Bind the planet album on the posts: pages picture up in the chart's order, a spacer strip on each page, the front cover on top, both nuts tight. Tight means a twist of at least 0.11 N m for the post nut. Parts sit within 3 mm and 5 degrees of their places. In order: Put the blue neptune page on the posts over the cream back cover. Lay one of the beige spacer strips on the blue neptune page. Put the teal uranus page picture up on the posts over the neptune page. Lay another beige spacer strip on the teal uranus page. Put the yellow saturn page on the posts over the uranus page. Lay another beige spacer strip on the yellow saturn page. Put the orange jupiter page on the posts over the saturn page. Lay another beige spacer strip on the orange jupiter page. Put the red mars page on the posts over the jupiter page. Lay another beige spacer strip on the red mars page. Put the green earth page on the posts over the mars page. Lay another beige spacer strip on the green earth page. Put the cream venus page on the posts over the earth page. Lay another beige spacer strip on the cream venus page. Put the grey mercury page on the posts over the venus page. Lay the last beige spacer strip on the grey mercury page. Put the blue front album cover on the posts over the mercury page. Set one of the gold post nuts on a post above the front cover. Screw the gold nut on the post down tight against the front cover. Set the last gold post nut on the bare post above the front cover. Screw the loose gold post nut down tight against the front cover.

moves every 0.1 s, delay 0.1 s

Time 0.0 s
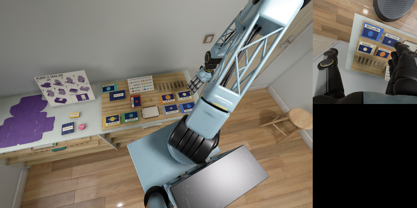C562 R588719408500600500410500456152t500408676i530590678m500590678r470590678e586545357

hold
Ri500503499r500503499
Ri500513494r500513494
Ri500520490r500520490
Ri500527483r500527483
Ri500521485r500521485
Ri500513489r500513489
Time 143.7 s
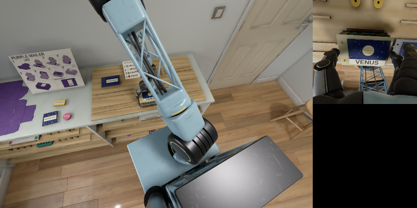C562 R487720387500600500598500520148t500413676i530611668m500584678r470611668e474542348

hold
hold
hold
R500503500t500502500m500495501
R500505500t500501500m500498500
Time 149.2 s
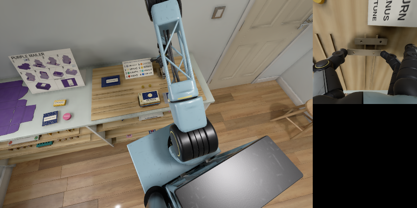C562 R514725450500600501484499599097t500436676i530615665m500557678r470612666e506562383

R477482444
R473485442499501499500
R469488442i500497502
R465491443499499500500
R463493444499498500500
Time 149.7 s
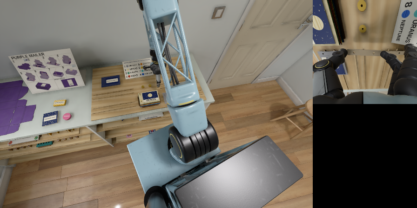C562 R501717421500600501487499599097t500436676i530612667m500557678r470610667e498545367

R463494446499498500500
R463496449499497500500
R466498455499497500500
R470499461499497500500
R476499470
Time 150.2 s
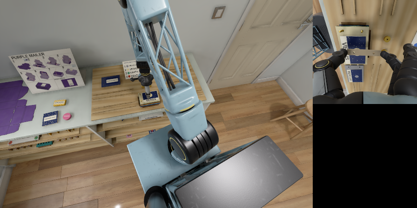C562 R482714394500600501482499598097t500436676i530611668m500557678r470610667e487537352

R483499479500498500500
R492500489
R497500497
hold
hold
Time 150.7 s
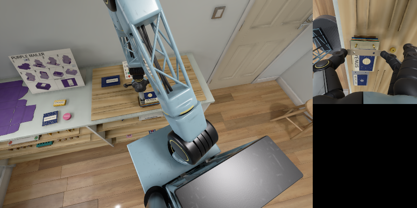C562 R474714384500600501480499598097t500436676i530611668m500557678r470610667e482535346

R496502500
R492504499
R493508499
R496509500
R499509500
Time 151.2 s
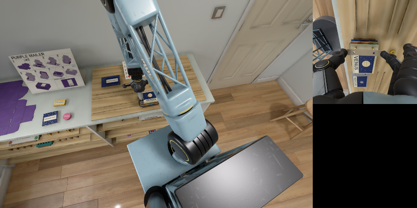C562 R472716384500600500480500598097t500436676i530611668m500557678r470610667e481537347

R499509500
R500509500
R500507500
R501504500
hold
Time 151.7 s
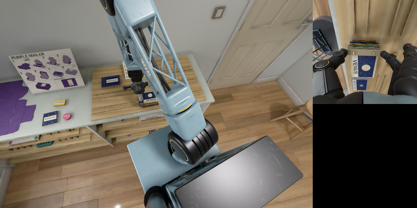C562 R471720384500600500480500598097t500436676i530611668m500557678r470610667e479540351

hold
hold
R500502500t500502500m500497500
R500504500t500501500m500500501
R500505500t500499500m500501500
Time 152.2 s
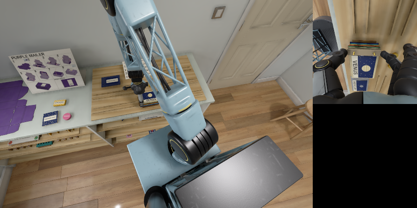C562 R471721384500600500480500598098t500436676i530611668m500557678r470610667e480541352

R500504500
R500501500t500498500m500501500
R500498500t500498500m500501500
R500494500t500495500i500501499m500505500r500501499
R502492500500501500500t500493500i500507495m500509500r500507495
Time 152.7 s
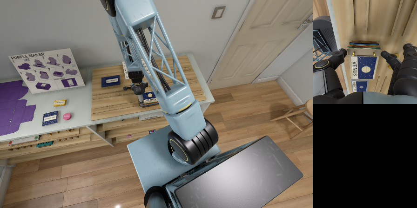C562 R471722384500600500480500598102t500434676i530611668m500560679r470610667e479542352

R514491502500506500500t500490500i500510492m500512500r500509494
R529491505500512500500t500489500i500510492m500512500r500508495
R545492507500518500500t500490500i500507494m500511499r500507495e524491506
R555493509500523500500t500490500i500505496m500511499r500505496
R561494509500528500500t500491500m500511499
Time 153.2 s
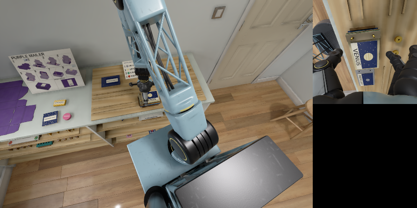C562 R485718386500600501500499600132t500421676i530622659m500576678r470622660e486538352

R565495511500532500500t500491501m500511500r500502498
R567497510500534500500m500508500
R565499509500535500500
R559502508500536500500t500496499
R553504506500536500500t500497499
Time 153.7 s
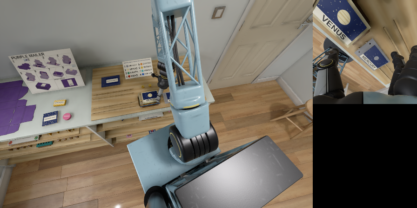C562 R519716391500600500557500582152t500410677i530625657m500590678r470624657e507535360

R543508505500534499500
R533511503500532499500
R520514501500528500500
R509515499500524500500
R500514498500519499500
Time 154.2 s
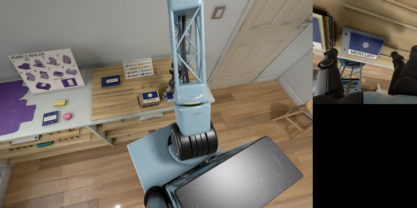C562 R537721393499600500593501536152t500407676i530625657m500590678r470624657e518540367

R494513498500513499500
R495508498500507500500
hold
hold
hold
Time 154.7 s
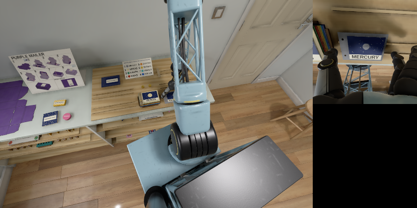C562 R535726392500600500598500520152t500407676i530625657m500590678r470624657e518544372

R499504501
R500508502
R500511501
R500511500
R502509500
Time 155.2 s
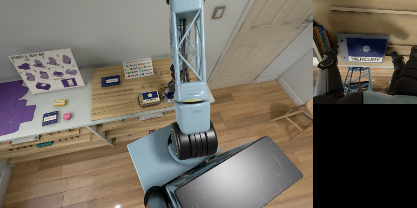C562 R535729393500600500598500520152t500407676i530625657m500590678r470624657e521546374

R504507501
R503505501
R500504500
R499503500
hold
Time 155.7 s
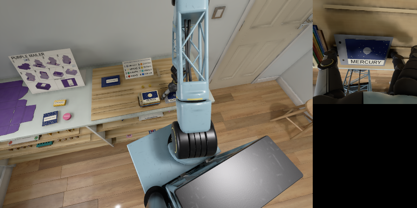C562 R536732393500600500598500520152t500407676i530625657m500591678r470624657e526549377

R500501500
hold
Rt500502500m500497500
Rt500505500m500494500
Rt500509500
Rt500506500m500494500
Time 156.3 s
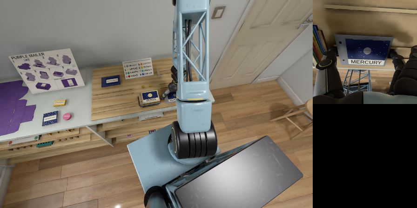C562 R536732393499600500598501520152t500409676i530625657m500587677r470624657e527549377

R500500500t500506501m500493501
R500499500t500504501m500498501
R500498500t500504502i500498502m500494502r500498502
R500495500i500494505r500493506e493496496
R500491500i500493506m500492502r500493506e488493493
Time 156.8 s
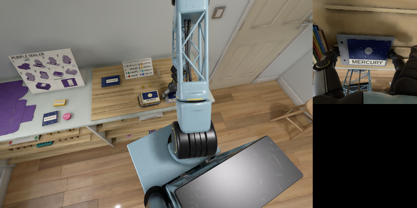C562 R536732393500600500598501520148t500413676i530624658m500585678r470623658e526549377

R498481499i500492506m500493502r500493506e478486485
R496473498i500492506m500494502r500494504e469481478
R490468497e463478472
R483468495500500500500e461479469
R473472494i500498502r500497502e460481467
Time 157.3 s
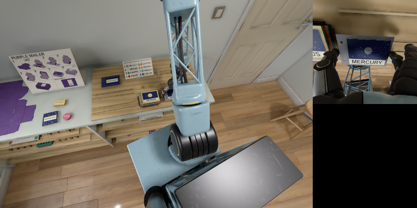C562 R533720392499600500598501520148t500413676i530613666m500584678r470613666e515541368

R465477491e463484468
R458483489e466487470
R453488489t500504501i500501499e472489474
R450494489e476493478
R448499488e472498481
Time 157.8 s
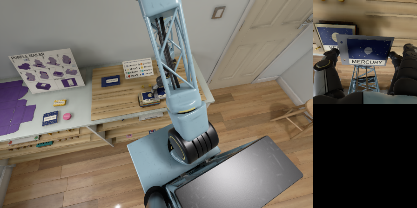C562 R513709387500600500598500520148t500413676i530612667m500584678r470611668e497532352

R451504488i500499501e470503485
R456507489e472506489
R466510492e480507496
R476511495i500501499e487508501
R487508497e494505503
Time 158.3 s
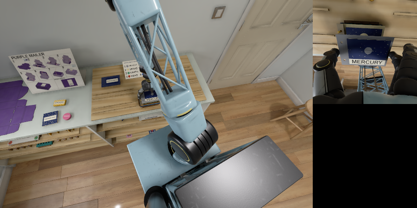C562 R490713382501600500598500520148t500413676i530611668m500584678r470610668e483534344

R495503499
Ri500499500
hold
hold
R500500503
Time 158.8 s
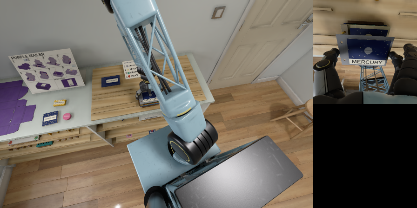C562 R488714381500600500598500520148t500413676i530611667m500584678r470610668e481535345

R499502507
R498504512
R498506515
R498507511
R499508504
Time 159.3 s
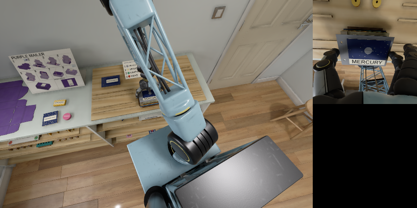C562 R487716386500600500598500520148t500413676i530611667m500584678r470610668e479538347

R500508501
R500507500
R500507500
R500508500
hold
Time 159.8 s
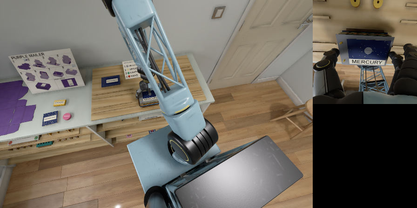C562 R487720387500600500598500520148t500413676i530611667m500584678r470610668e479541351

hold
hold
R500501499
hold
R501501501
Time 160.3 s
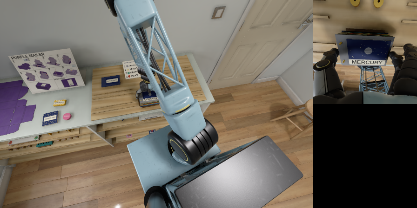C562 R487721387500600500598501520148t500412676i530611667m500584678r470610668e480541353

hold
hold
R500501499
hold
R500501498
R500501499
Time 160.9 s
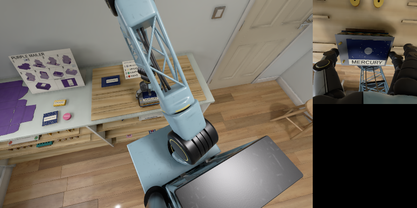C562 R487721387499600500598501520148t500412675i530611667m500584678r470610668e481541353

R500502501
hold
hold
hold
Rt500503501m500497501
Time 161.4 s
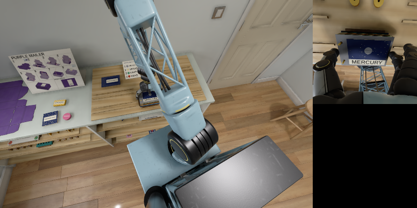C562 R487722387500600500598500520148t500412675i530611667m500584678r470610668e480542354

R500501500t500501500m500499500
Rt500499500m500501500
R501499500
R500495500t500499500m500501500
R500490502500498500500t500499500m500501500
R497484512500492500500t500496500i500502498m500504500r500503498
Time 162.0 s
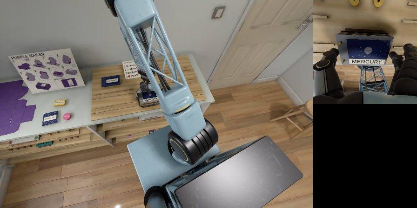C562 R487721387500600500598500520151t500411675i530611667m500585678r470610668e480542353

R495479524500484500500i500508495m500505500r500508494
R497478537500476500500t500498501i500509493r500511492
R502481547500471500500i500509493r500510493
R509489556500467500500r500506495
R514497561500465500500r500503498
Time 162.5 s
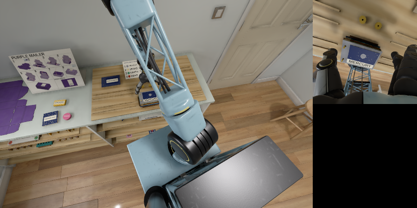C562 R486712401500600500586500551152t500406675i530618662m500591678r470622660e480539350

R519506563500464500500r500503497
R523512562501463500500i500505496r500503497
R525518561501463500500
R525521559501464500500i500505496
R522523553501467500500
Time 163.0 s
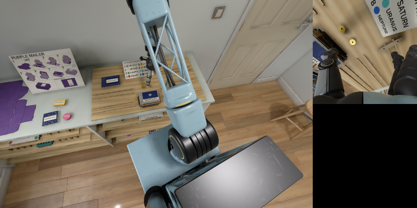C562 R497715434500600499535500594152t500407676i530623659m500591678r470625657e493550369

R519522546501470501500
R514518536501476501500e521525524
R509514525501483501500i500502498
R503508512501491500500
R501502504501497500500
